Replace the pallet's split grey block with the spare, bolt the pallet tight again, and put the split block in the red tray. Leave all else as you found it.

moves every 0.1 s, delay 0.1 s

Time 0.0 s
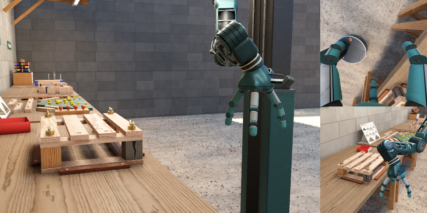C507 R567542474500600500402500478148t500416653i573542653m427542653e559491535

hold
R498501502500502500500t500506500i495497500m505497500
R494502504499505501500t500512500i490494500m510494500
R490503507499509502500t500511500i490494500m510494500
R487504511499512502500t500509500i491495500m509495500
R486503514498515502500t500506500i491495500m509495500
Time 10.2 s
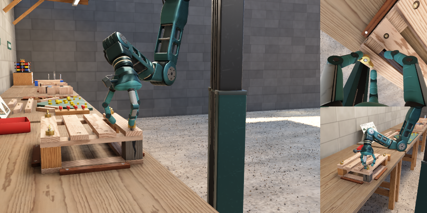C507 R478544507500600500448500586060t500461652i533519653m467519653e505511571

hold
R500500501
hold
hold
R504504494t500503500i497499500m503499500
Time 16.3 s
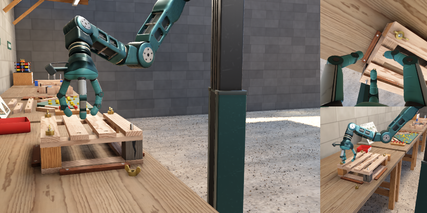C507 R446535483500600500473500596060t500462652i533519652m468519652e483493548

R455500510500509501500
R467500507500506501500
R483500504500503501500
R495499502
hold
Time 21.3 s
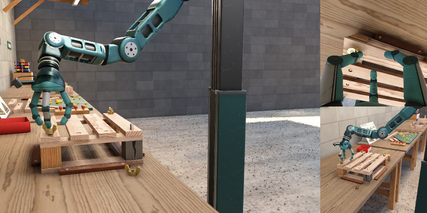C507 R420544498500600500486500599060t500463652i534519652m467519653e471488554

R520500476
R530500493t500496501
R530500511
R517500526t500497500
R499499531
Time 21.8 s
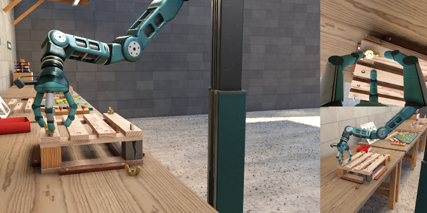C507 R428544490500600500486500599061t500461653i534519652m467519653e476490552

R481500523
R470500510t500503499
R471500491t500504499
R480500475
R500500471t500501500
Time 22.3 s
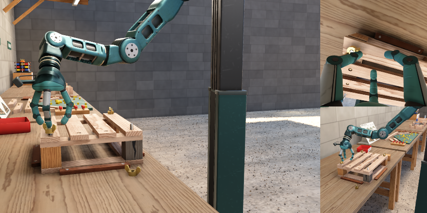C507 R420544498500600500486500599061t500461652i534519652m467519653e471488554

R517499476
R520499487
R515499497
R507500502
hold
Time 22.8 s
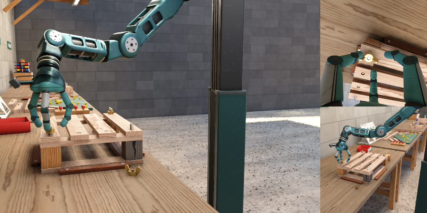C507 R425544488500600500486500599060t500462652i534519652m467519653e472486549

R499500500
hold
R501500499t500502500i498499500m503498499
R501503493t500508500i493496500m508495499
R500506487t500511500i490494500m511494500
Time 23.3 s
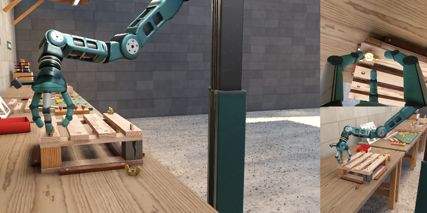C507 R425544488500600500486500599060t500462652i533519652m467519653e473487549

R499505490t500511500i490494500m510494500
R500502496t500511500i490494500m510494500
R500500499t500511500i490494500m511494500
Rt500506500i495497500m504498500
Rt500504499i494497498m506497498
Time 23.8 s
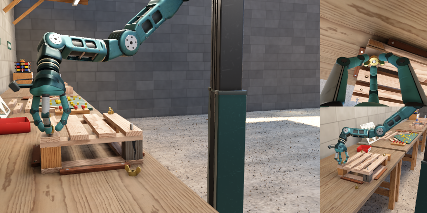C507 R425546485500600500486500599026t500479652i519511653m482510653e472483547

Rt500507496i489494494m511494494
Rt500509496i487492493m513492493
Rt500506497i490494495m510494495
Rt500505498i491495496
hold
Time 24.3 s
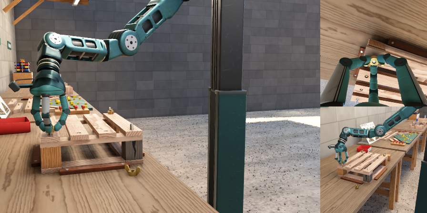C507 R425546485500600500486500599019t500483651i516509652m485509652e472483547

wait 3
R500498500
R500488500
R502477500
R510476497500501500500
R520481492500502500500
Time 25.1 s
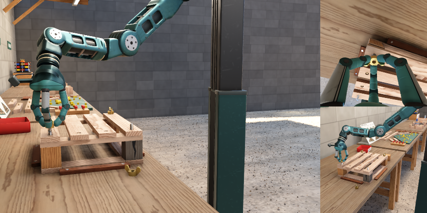C507 R425541485500600500486500599019t500483651i516509652m485509652e472484547

R534488486501503500500
R544492482501504500500
R549497481500504499500
R549502481500504499500
R547512482500504500500
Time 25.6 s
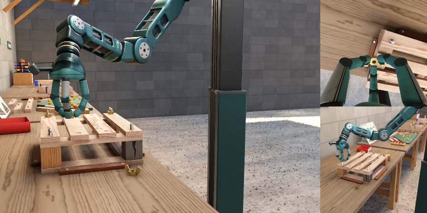C507 R444535477500600500492500600019t500483651i516509652m485509652e483491545

R543521483500504500500
R535533487500503500500
R526542490500503500500
R518548493i490495495m511494494
R512550495t500507497i488494494m512493493
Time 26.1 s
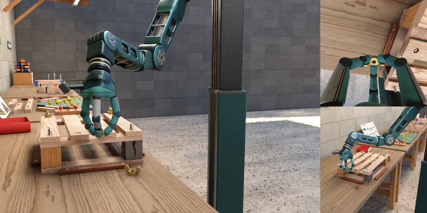C507 R465548469500600501498499600019t500483651i516509652m485509652e496496544

R506547498t500508496i487493493m514492492
R502541499i486493493
R500530500499501500500i486493493
R500519500i486493493
R500509500499500500500i486493493
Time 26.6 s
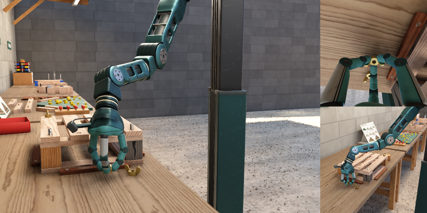C507 R468571468500600501500499600018t500484651i516509652m485509652e496495542

Rt500504499i491495496m510495496
hold
Rt500504498
Rt500504498i493497497m508496496
R500499500t500501499i497499499m503499499
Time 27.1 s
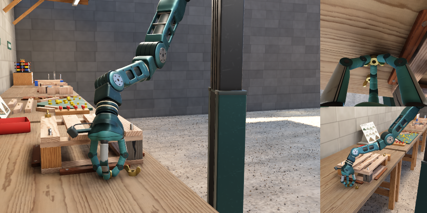C507 R468574468500600500500500600019t500483651i516509652m485509652e496494541

Rt500499500i501500500m499500500
R500499500t500499500i501501500m499501500
Rt500498500i502501500m499501500
Rt500497500m498501499
R500497500t500494500i505503499m495503499
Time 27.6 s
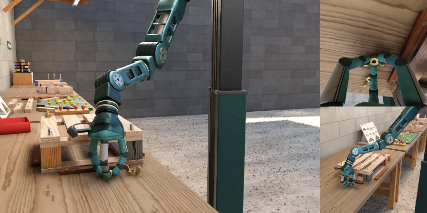C507 R468573468500600500500500600023t500482651i518510652m483510653e496494542

R500487500t500488501i510506500m490506500
R500474501t500484501i514508501m486508501
R500459503t500487501
R499450507500501500500m493504500
R498448515500503500500t500497500
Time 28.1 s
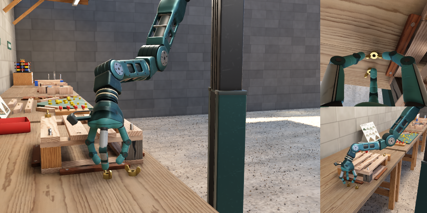C507 R468563468500600500499500600054t500465652i530518653m470517653e498497545

R497451525501504500500
R496459535501506500500
R496467543501507499500
R495477550501509499500
R494485553501509500500
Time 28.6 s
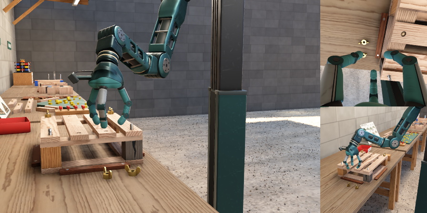C507 R467539483500600499508501600060t500462652i533519653m467519652e500503555

R494493555501509500500
R494497556501510500500
R494500556501510499500
R494501556501509499500
R494501556501509500500
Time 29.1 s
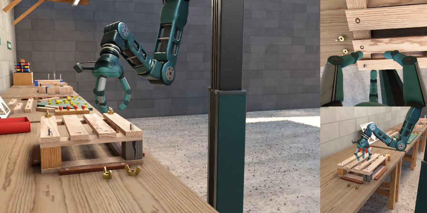C507 R463534512500600499526501597060t500462652i533519653m467519652e505511573

R494501557501510500500
R494501556501510500500
R494501556501509500500
R494500556501509500500
R494500555501510500500
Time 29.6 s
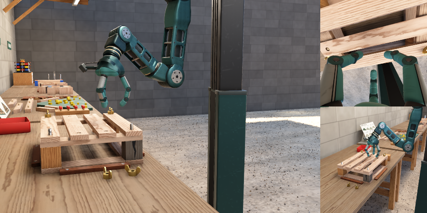C507 R460535542500600499542501591060t500462652i533519653m467519652e515514587

R494501555501510500500
R494501556501509500500
R493501556501509500500
R493501554501509500500
R494500544501508500500
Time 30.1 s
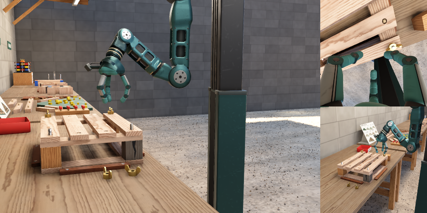C507 R457535572500600499558501582060t500462652i533519653m467519652e522514591

R496500532501506500500
R497500518
hold
hold
hold
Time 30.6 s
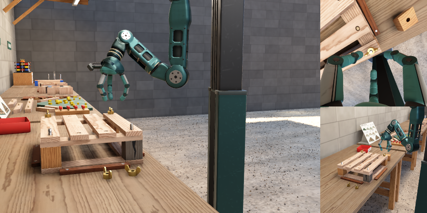C507 R455535587500600500564501577060t500462652i533519653m467519652e521514591

hold
hold
R506504506
R512508512
R518512517
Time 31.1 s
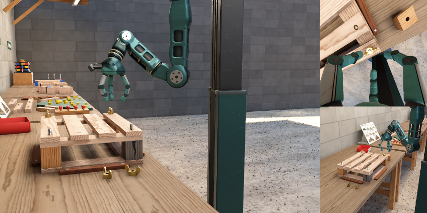C507 R457536588500600500564500577060t500462652i533519653m467519652e522514590

R520516519
R515520515
R507521510
R497514508
R488505508
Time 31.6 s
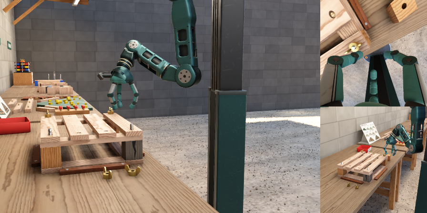C507 R464545596500600500564500577060t500462652i533519653m467519652e531513586

R477500501
R473499491
R481499479
R497500470t500497501
R516500474t500496501
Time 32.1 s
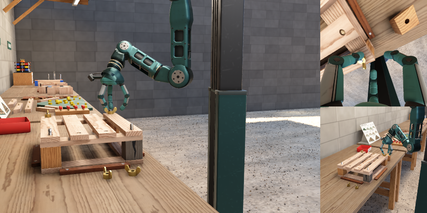C507 R454545592500600500564500577058t500464652i533519653m467519652e524514590

R529499487
R530499506t500498500
R522500523
R502500530500500499500
R484500527t500504499
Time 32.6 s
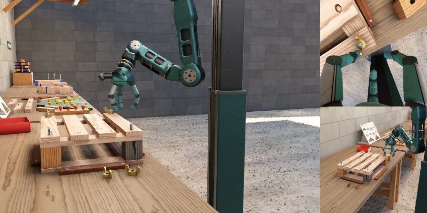C507 R466545592499600500564501576063t500458653i533519653m467519652e535513586

R471500513t500504499
R468500496t500504500
R479499479t500501500
R495499469t500498501
R514499473
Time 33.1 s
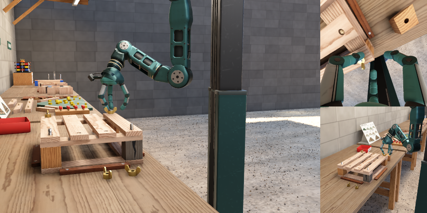C507 R455545592501600500564500577057t500465652i533519653m467519652e524514590

R528500485t500496501
R530500505t500497500
R522499522
R504500530
R486500528t500504499
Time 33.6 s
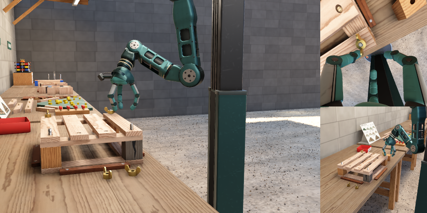C507 R466545592500600500564500576062t500458653i533519653m467519652e535513586

R472500514
R468500497t500504500
R478500479
R494499469t500498501
R514499473t500496501
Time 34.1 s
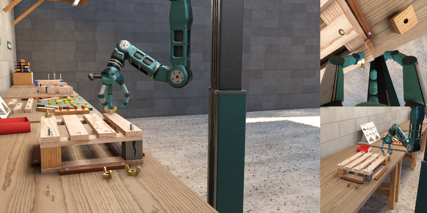C507 R454545592501600500564500577057t500466652i533519653m467519652e523514590

R528500484t500496501
R530500503t500497500
R523499521
R505499530
R487500528t500503499
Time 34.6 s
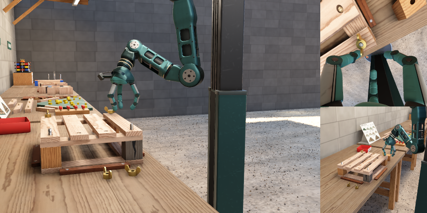C507 R465544590500600500564500576062t500458653i533519653m467519652e534513586

R473500515t500504499
R468500498
R477500481t500501500
R492500470
R512499472
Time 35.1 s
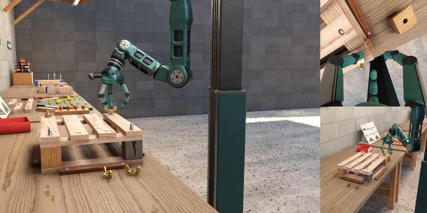C507 R455544593501600500564500577058t500465651i533519653m467519652e523514590

R527499483t500497501
R531499502t500497501
R524500519
R506500529
R488500529t500503500
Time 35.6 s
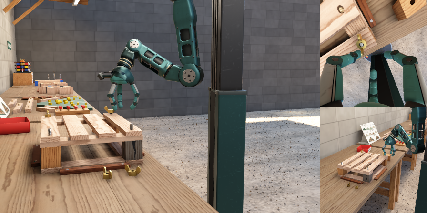C507 R466544591500600500564500576062t500459653i533519653m467519652e534513587

R474500516
R468500499t500503500
R477500482
R492500472
R504499476
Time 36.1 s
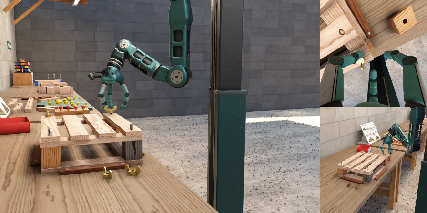C507 R454544593501600500564499577059t500462653i533519653m467519652e523514590

R508499487
R506500496
hold
R499500500
hold
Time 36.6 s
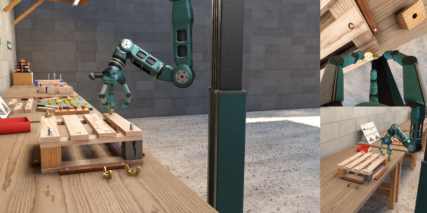C507 R457544588500600500564500576059t500462653i533519653m467519652e527514589

R499500499t500504500i497498500m502499500
R495504495t500510500i492495500m507496500
R490507491t500513500i489494500m510494500
R492505493t500514500i489494500m510494500
Rt500514500i489493500m511494500
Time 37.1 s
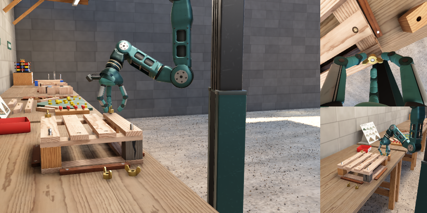C507 R454546585500600500564500577040t500473653i525514653m474515653e525514590

Rt500507500i489494500m511494500
Rt500506499i494497499m509495500
Rt500501499i495497499
Rt500506498i494497497m503498498
Rt500510496i489493494m508495495
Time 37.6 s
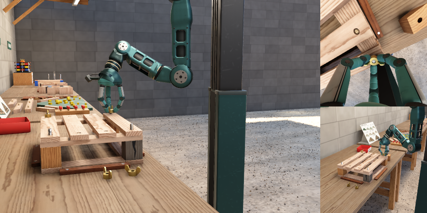C507 R454546585500600500564500577021t500482653i516509654m484509654e525514590

Rt500513494i485491491m512493492
Ri486492492
Rt500510496i488493494m510494495
Rt500512494i485491492m513493493
Rt500513494i484490491m514492492
hold
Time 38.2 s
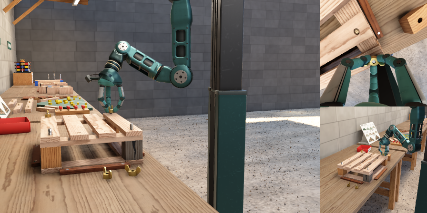C507 R454546585500600500564500577018t500484653i515509653m485509652e525514590

R501498500i484490491
R501488500
R500477502
R498473510500502500500t500511495i486491493m512493494
R494477520500504500500t500509496i488493494m510494495
